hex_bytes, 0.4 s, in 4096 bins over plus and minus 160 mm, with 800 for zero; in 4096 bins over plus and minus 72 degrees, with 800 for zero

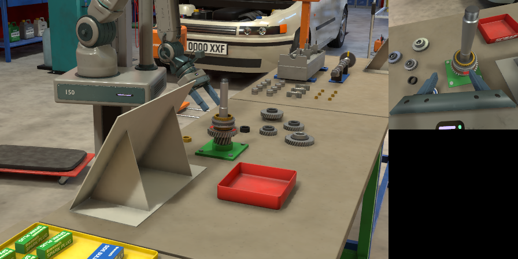R 63 480 1783, 61 71 -36, -51 1 -86, 77. Base. Camera 1420, 0 30 95, 100 -1 0

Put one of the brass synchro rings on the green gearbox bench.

9BB974A127C17F783B4C5800800800
